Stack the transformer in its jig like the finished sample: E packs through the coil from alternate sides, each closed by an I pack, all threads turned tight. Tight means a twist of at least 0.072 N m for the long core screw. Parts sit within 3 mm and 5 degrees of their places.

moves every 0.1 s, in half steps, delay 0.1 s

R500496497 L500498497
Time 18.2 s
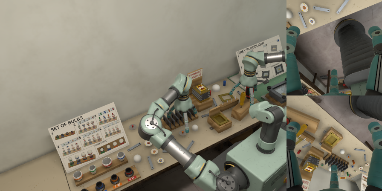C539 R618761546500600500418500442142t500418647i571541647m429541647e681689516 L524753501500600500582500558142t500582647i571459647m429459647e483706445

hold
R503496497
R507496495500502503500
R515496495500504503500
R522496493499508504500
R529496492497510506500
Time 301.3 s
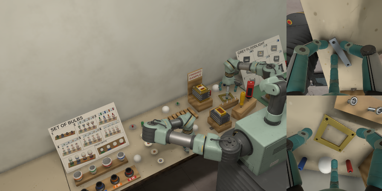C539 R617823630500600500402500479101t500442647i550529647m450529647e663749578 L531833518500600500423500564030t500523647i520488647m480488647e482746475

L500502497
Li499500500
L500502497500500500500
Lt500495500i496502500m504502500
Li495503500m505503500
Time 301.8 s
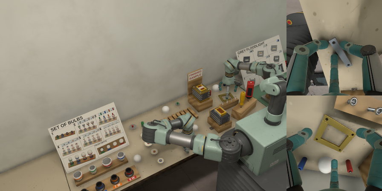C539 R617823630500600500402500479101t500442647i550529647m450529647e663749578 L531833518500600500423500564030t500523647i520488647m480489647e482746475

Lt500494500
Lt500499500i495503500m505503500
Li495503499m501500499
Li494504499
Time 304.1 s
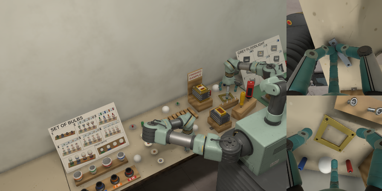C539 R617822630500600500402500479101t500442647i550529647m450529647e663749578 L531832518500600500423500564004t500513643i501494644m492494643e482746475

hold
L500492497
L501476496
L503446497
L510414501500496500500
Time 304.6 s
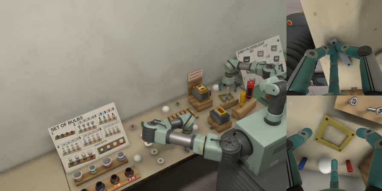C539 R617823630500600500402500478101t500442647i550529647m450529647e663749578 L531830518500600500423500564003t500514644i501495644m492495642e482744475

L532388513500486500500e511436518
L559374527500474500500e526428546
L596368547500460500500
L625368562500446500500t500473482
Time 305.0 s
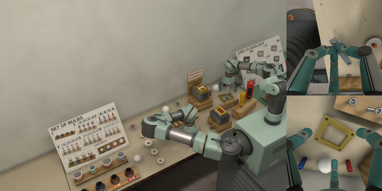C539 R617822630500600500402500479101t500442647i550529647m450529647e663748578 L539811522500600500415500553003t500514645i501495644m492495642e485734479

L646376574500438500500
L658388576500432500500
L662416578500430500500
L663444576500430500500
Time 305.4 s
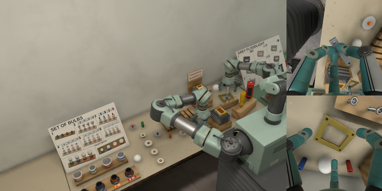C539 R617823630500600500402500479101t500442647i550529647m450529647e663748578 L559796533499600500403499525003t500514645i501495644m492495642e499726498

L662470578501430499500
L661486576501430499500e641510607
L661494576501430499500
L656496575501430499500
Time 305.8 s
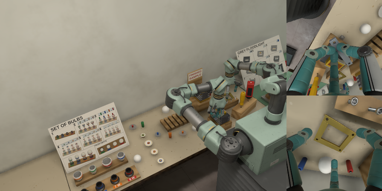C539 R617823630500600500402500479101t500442647i550529647m450529647e663748578 L583793545499600500401499489003t500515645i501495644m492495642e521727516

L642496567501438499500
L620500555501448499500
L582514537501464499500
L549528520501478499500
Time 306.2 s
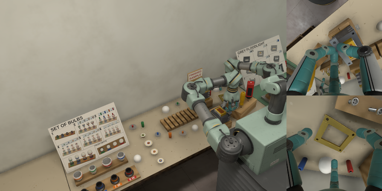C539 R617823630500600500402500479101t500442647i550529647m450529647e663748578 L603793555500600499408499461004t500515645i501495644m492495642e540729525

L522538509
L509538502
L501528499
hold
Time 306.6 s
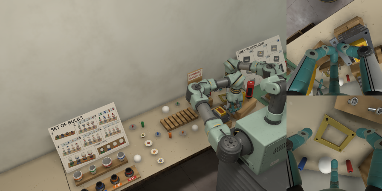C539 R617823630500600500402500479101t500442647i550529647m450529647e663748578 L606799556500600499410500456004t500515645i501495644m492495642e543733526

hold
hold
hold
hold
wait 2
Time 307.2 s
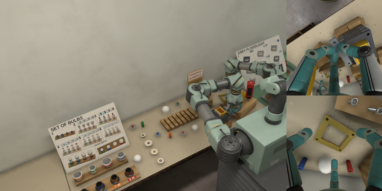C539 R617823630500600500402500479101t500442647i550529647m450529647e663748578 L606800556500600500410500456004t500515645i501495644m492495642e543734526

L497496497
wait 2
L493500493
L487508491501502501500
L487518491
L490528493
L494530495
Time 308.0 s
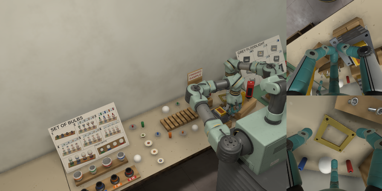C539 R617823630500600500402500479101t500442647i550529647m450529647e663748578 L605801556500600500410500457004t500515645i501495644m492495642e541735526

L498526496
L498516496
hold
hold
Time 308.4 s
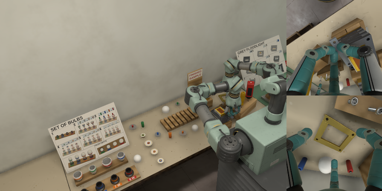C539 R617823630500600500402500478101t500442647i550529647m450529647e663748578 L604805555500600500410500457004t500515645i501495644m492495642e541738526

hold
L500496497
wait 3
L500498497t500474483i473520471m526515478
L498500496t500486492i487512486m514508490
L498502496t500503499i510498499m494497501
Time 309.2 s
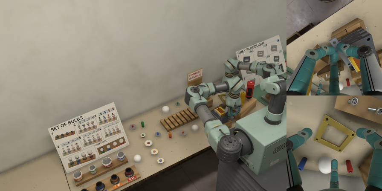C539 R617823630500600500402500479101t500442647i550529647m450529647e663748578 L604805555500600500410500457004t500515645i502495644m492495642e541737526

Lt500512502i523491503m483492505
Lt500513502
Lt500514503
Lt500506501m495497501
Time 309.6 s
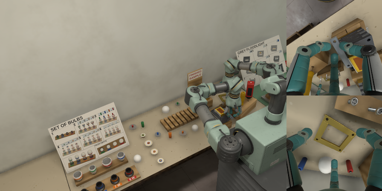C539 R617823630500600500402500479101t500442647i550529647m450529647e663748578 L604806555500600500410500457034t500526646i521488646m478489646e541738526

Lt500500501i502499500
Lt500498500m500499500
L500496497
Li499500500m501500500
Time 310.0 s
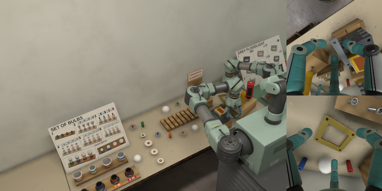C539 R617823630500600500402500479101t500442647i550529647m450529647e663748578 L604806555500600500410500457039t500527647i524486647m476487647e541738526

Lt500499500
L501498496
L505500486
L510502474
L519506458500498500500
L526508456
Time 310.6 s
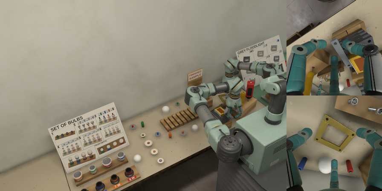C539 R617823630500600500402500479101t500442647i550529647m450529647e663748578 L605806554500600500410500457038t500527647i523487647m476487647e541738526

L538508470
L538506491
L526502513
L508500527
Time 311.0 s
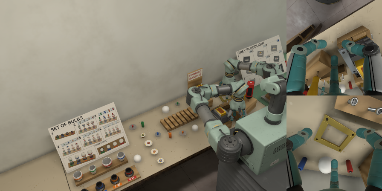C539 R617823630500600500402500479101t500442647i550529647m450529647e663748578 L610808550500600500410500456038t500527647i523487647m476487647e545740527

L493498534
L485498535
L482498532
L484498526
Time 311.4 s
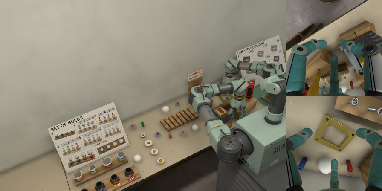C539 R617823630500600500402500479101t500442647i550529647m450529647e663748578 L610808555500600500410500456038t500527647i523487647m476487647e546740528

L488498519
L492498512
Lt500500499
hold
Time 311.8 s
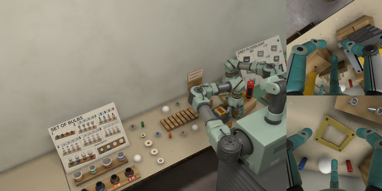C539 R617823630500600500402500479101t500442647i550529647m450529647e663748578 L608808558500600500410500456038t500527647i523487647m476487647e546740528

hold
L498496496
L502496489
L504496484
Lt500501501
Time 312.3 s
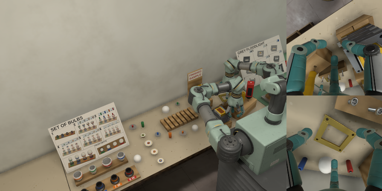C539 R617823630500600500402500479101t500442647i550529647m450529647e663748578 L608808558500600500410500456038t500527646i523487647m476487647e546739527

hold
L501498493
hold
Lt500499500
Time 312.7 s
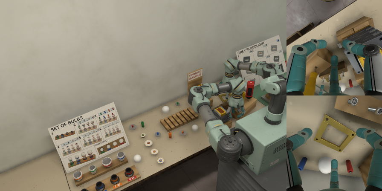C539 R617823630500600500402500478101t500442647i550529647m450529647e663748578 L609808557500600500410500456039t500528647i523487647m476487647e546739527

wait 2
L509496502
L517496508
L524498522497500503500
L524500536495500509500
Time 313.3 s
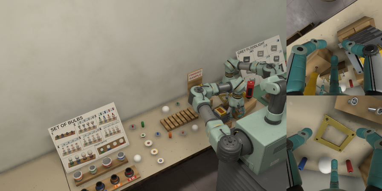C539 R617823630500600500402500479101t500442647i550529647m450529647e663748578 L610808557500600500410500456038t500527647i523487647m476487647e548739528

L509504549490500520500
L493508558484500532500
L481506559485500535500e614498506
L481504545487500529500e586534503
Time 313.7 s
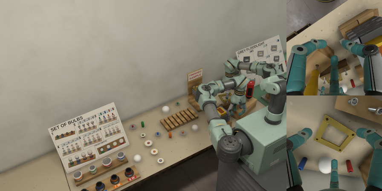C539 R617823630500600500402500479101t500442647i550529647m450529647e663748578 L611809565489599494411487457038t500527647i523486647m476487647e563738530

L486500528e551548503
Le523542502
hold
hold
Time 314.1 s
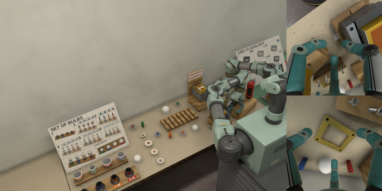C539 R617823630500600500402500479101t500442647i550529647m450529647e663748578 L609810570480597489412477458038t500527647i523487647m476487647e568743530

hold
hold
hold
hold
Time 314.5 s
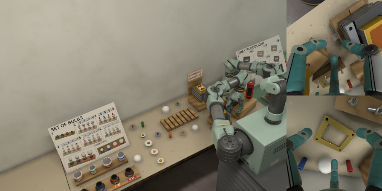C539 R617823630500600500402500478101t500442647i550529647m450529647e663748578 L609810570479597490413477458038t500527647i523487647m476487647e568743530

L494498500
Re489506501 L489498506e506512500
L484500512
L481500512500498500500
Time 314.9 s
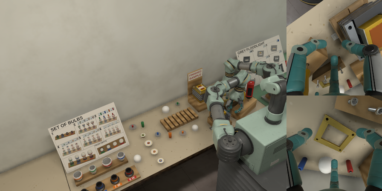C539 R617823630500600500402500479101t500442647i550529647m450529647e663748578 L608810571479597490412477458038t500527647i523487647m476487647e568744530

L480500507
L482498499
L486498495
L488496492t500501500
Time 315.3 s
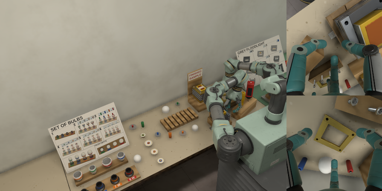C539 R617823630500600500402500479101t500442647i550529647m450529647e663748578 L605810572479597489413477457037t500526647i523487647m476487647e567744530

hold
hold
L496498496t500504501
L497498497t500505501
L504498501e515524498
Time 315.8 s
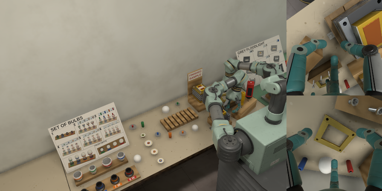C539 R617823630500600500402500479101t500442647i550529647m450529647e663748578 L605810572479597489413477457036t500524646i523487647m476487647e566744530

L513498504t500506502e528540499
Lt500506502e524542497
L511498499t500504501
Lt500499500
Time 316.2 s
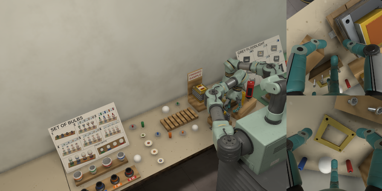C539 R617823630500600500402500478101t500442647i550529647m450529647e663749578 L606810573479597489413477457040t500530647i523487647m476487647e568749530

Lt500497499
hold
hold
hold
Re486494501
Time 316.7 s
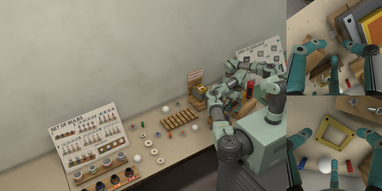C539 R617823630500600500402500479101t500442647i550529647m450529647e663749578 L607810573479597489413477457038t500527647i523487647m476487647e569750530

Re482488502
Re480476501
hold
Re480478501
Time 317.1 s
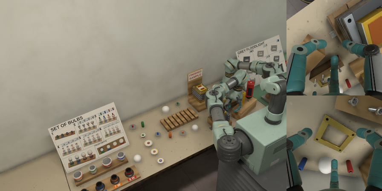C539 R617823630500600500402500479101t500442647i550529647m450529647e662745578 L607810573479597489413477457038t500527647i523487647m476487647e569750530

hold
hold
hold
hold
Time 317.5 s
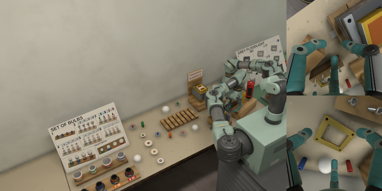C539 R617823630500600500402500478101t500442647i550529647m450529647e661743578 L607810573479597489413477457038t500527647i523487647m476487647e569750530

hold
L498484496
L497470494
L490442491
L478424485501500499500
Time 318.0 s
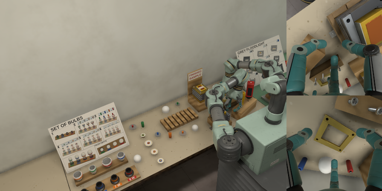C539 R617823630500600500402500479101t500442647i550529647m450529647e661743578 L607807573479597489413477457038t500527647i523487647m476487647e568747530

L449422470503500497500
L417436451504500493500
L384458432505500491500
L360476419504500490500
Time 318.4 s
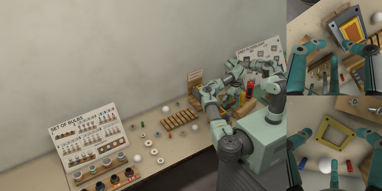C539 R617823630500600500402500478101t500442647i550529647m450529647e661743578 L597797568482598492412480457038t500527647i523486647m476487647e552742529

L349488411505500488500
L344496407505500488500
L343498405505500488500
L343498405504500490500
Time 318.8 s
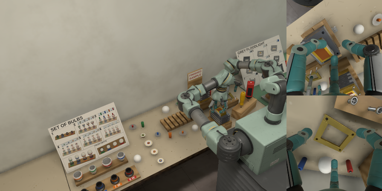C539 R617823630500600500402500479101t500442647i550529647m450529647e661743578 L575796555488599495411487456038t500527647i523486647m476487647e524744519

L343498405502500489500
L343500405502500489500
L341500407505500488500
L344500407505500488500
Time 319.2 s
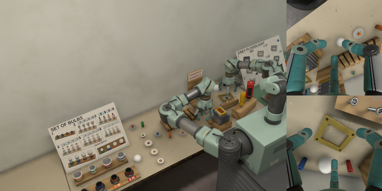C539 R617823630500600500402500479101t500442647i550529647m450529647e662743578 L548796540495600498410494456038t500527647i523487647m476487647e499747501

L354500413505500488500
L370504422504500490500
L402512441
L434520459
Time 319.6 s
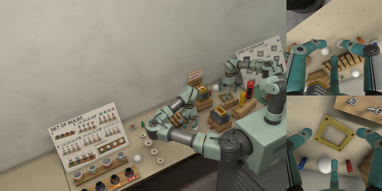C539 R617822630500600500402500479101t500442647i550529647m450529647e662743578 L530797530500600500410500456038t500527647i523487647m476487647e484749478

L466518477
L485512489500500500500
hold
hold
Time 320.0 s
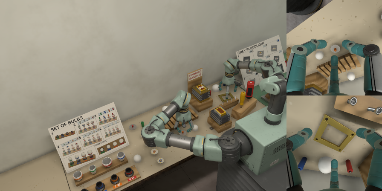C539 R617823630500600500402500479101t500442647i550529647m450529647e661743578 L526799527500600500410500456038t500527647i523486647m476487647e482750473

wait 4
L503498500
hold
hold
hold
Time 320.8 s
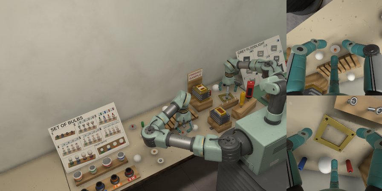C539 R617823630500600500402500479101t500442647i550529647m450529647e661743578 L526799527500600500410500456038t500527647i523486647m476487647e482750473

hold
R503504497
R503512497 L503496497
R503528500500502500500
R504540501
R503546500 L501498499
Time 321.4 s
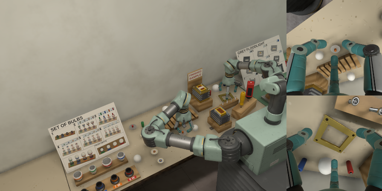C539 R617825630500600500402500479101t500442647i550529647m450529647e661745578 L526799527500600500410500456038t500527647i523486647m476487647e482750474

R503542500
R503530497 L501498499
hold
R501504496
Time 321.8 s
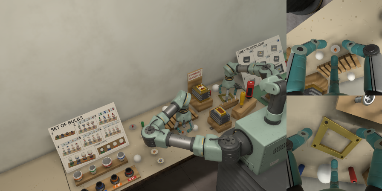C539 R617831631500600500402500479101t500442647i550529647m450529647e659749578 L526799527500600500410500456038t500527647i523486647m476487647e482750474

hold
hold
Rt500505500i497498500m502498500
Rt500506500i496498500m503498500
Ri496498500
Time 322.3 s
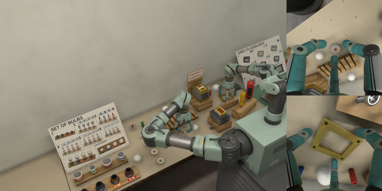C539 R617832631500600500402500479097t500444647i549529647m451529647e659750578 L526799527500600500410500456038t500527647i523486647m476487647e482750474

Ri496498500m504498500
Ri496497500m503498500
Ri496497500m504498500
Rt500502500i496497500m499500500
Rt500503500i500501500m499500500
Rt500504500i501501500
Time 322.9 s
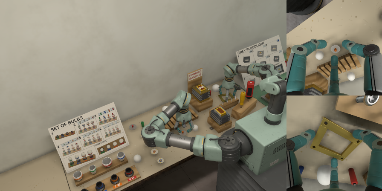C539 R617832631500600500402500479088t500450647i545526647m453527647e659750578 L526799527500600500410500456038t500527647i523486647m476487647e482750474

R503498497t500505500i501501500
Rt500500499
Rt500504499i493496499m507497499
Rt500504499i491495499m508496499
Rt500506499i491495499m508496499
Rt500506500i491496500m508496500
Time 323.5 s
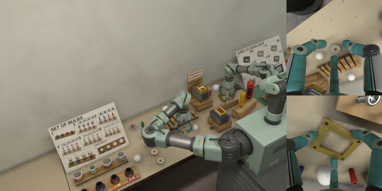C539 R617832631500600500402500479080t500453646i542523646m457524646e659749578 L526799527500600500410500456038t500527647i523486647m476487647e482750474

Rt500506500i491496500m508496500
Rt500505500i490495499m509496499
Rt500505500i489495499m510495499
Rt500505499i488494498m511495498
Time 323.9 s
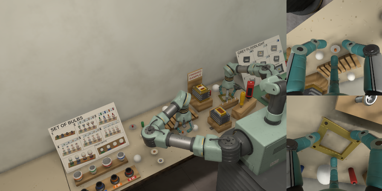C539 R617831631500600500402500479074t500459646i541522646m458522646e659749578 L526799527500600500410500456038t500527647i523486647m476487647e482750474

Rt500506499i486494498m513494498
Ri485493497m514493498
Rt500507499i484492497m515493498
Rt500508498i483492496m516492497
Rt500509498i482491496m518491497
Ri481491496
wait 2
R503490497
R503474497
R501442493500498500500
R497410486500492500500
R489384465500476500500
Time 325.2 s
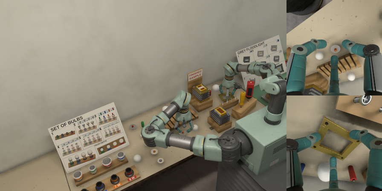C539 R617826630500600500402500478073t500460646i541521647m458521647e661745578 L526799527500600500410500456038t500527647i523486647m476487647e482750474

R478372442500458500500
R466366415500436500500
R457364393500418500500
R451366379500408500500t500508498
